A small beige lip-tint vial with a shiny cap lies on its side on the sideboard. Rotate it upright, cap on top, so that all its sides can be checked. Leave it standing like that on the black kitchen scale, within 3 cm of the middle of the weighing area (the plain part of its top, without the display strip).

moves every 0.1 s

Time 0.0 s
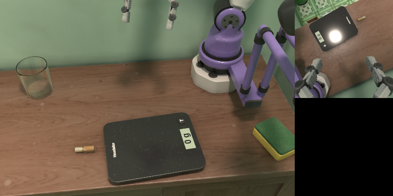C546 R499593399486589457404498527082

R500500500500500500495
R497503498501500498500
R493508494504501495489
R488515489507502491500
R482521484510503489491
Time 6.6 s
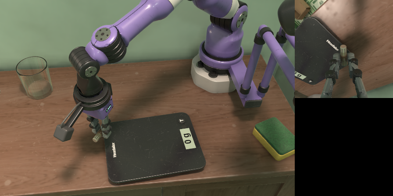C546 R474636364501600509409497541014

R512499502488487498500
R512499502486488498500
R511499503485489498500
R511499503485490497500
R511500502485491497500
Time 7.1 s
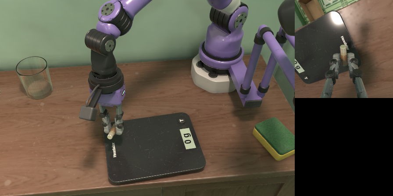C546 R480636365505599486402507521014

R510500502485492497500
R510501502484492497500
R510501503484492498500
R509502503484493498500
R509502502483494498500
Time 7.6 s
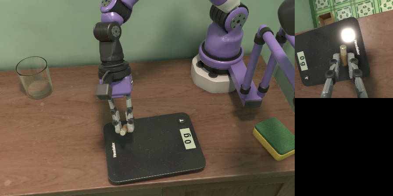C546 R487636366515588455401516500014

R509503502483495498500
R508503502483495499500
R508504502483496499500
R508504502482497499500
R507505502482497500500
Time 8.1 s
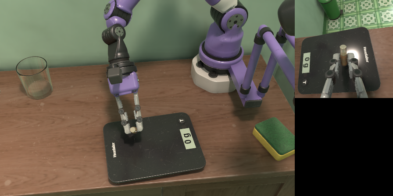C546 R491638367521568430402516486014

R507505502483498500500
R508505502483498500500
R508505502482499501500
R506506502482500501500
R505507502483501502500
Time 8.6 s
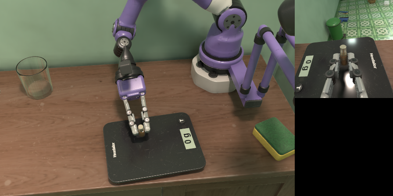C546 R495641368523540411403509479014

R503508501484502503500
R502508501486503502500
R502506501490503502500
R502504500493502502500
R501502500496501501500
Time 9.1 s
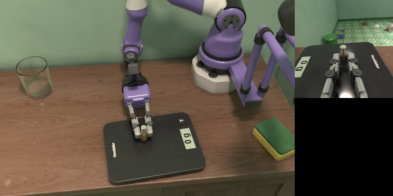C546 R497645369517519403402500482014

hold
hold
hold
R500503500
R500506500
R500505500
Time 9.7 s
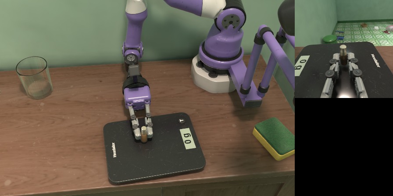C546 R497646369517518403401500483014

R500503500
R500502500
hold
hold
R500500500500500500530
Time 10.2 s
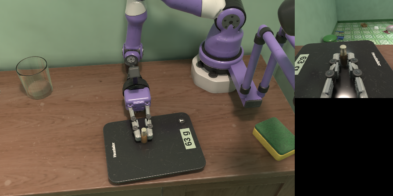C546 R497647369517518403401500483014

hold
hold
hold
hold
hold
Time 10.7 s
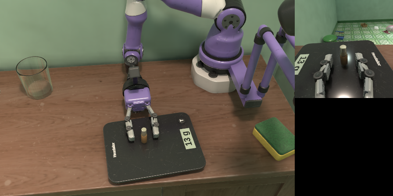C546 R497647369517518403401500483044

R500498500
R500488500502500500500
R500475500504500500500
R500461500508499501500
R500453500512499502500
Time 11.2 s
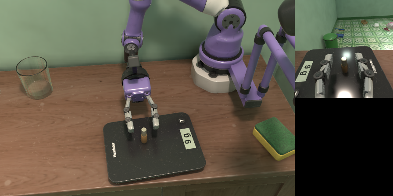C546 R496636369517525405402500483044

R500453500513500502500
R500460500511500502500
R501477500506500501500
R500492499502500500500
hold
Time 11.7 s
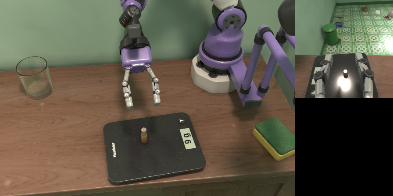C546 R497620369516541410401500483044

R500500500
hold
hold
hold
hold
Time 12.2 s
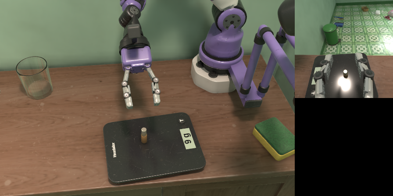C546 R497620369516541410401500483044

hold
hold
hold
hold
hold
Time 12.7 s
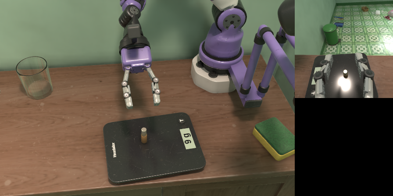C546 R497620369516541410401500483044

done
